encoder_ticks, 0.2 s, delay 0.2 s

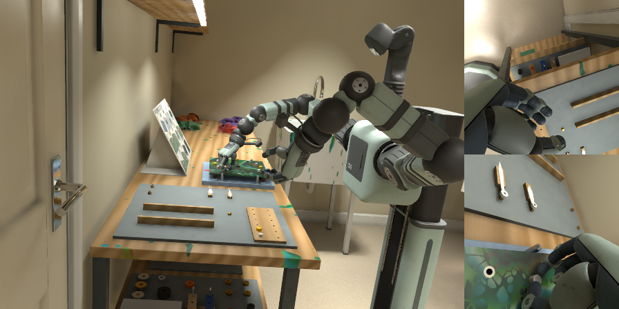R joints 129 65 40 98 35 -19 -94, 520 -321 49, 3 1 -100, 73 68 3, 3, tips 14 27 90, 15 48 92, 6 37 53, -8 36 47. L joints 145 72 68 93 84 -38 66, 473 334 268, 56 -79 -24, 14 -19 97, 25, tips 12 -21 105, 18 -58 106, 4 -58 106, -10 -58 102. Torso joints 623. Base. Camera 622 1201 500, -8 -97 -24, -99 5 9
3518,2788,2507,3164,2442,1829,983,3,14,27,90,15,48,92,6,37,53,-8,36,47,3701,2871,2818,3102,3009,1614,2794,25,12,-21,105,18,-58,106,4,-58,106,-10,-58,102,623,0,0,2048

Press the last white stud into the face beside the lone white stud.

3549,2776,2556,3211,2497,1846,1037,9,14,22,90,14,54,91,6,37,58,-8,35,51,3701,2871,2818,3102,3009,1614,2793,25,12,-20,105,18,-58,106,4,-58,106,-10,-58,102,623,0,0,2048
